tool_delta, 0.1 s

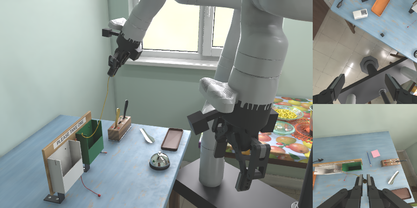R -152 280 969, -49 85 20, 39 0 92, 9. L 132 312 436, -11 99 6, -24 -8 97, 85. Camera 686, 0 39 92, 100 1 0

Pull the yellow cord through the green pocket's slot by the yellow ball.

R517532525499501501496 L500500500
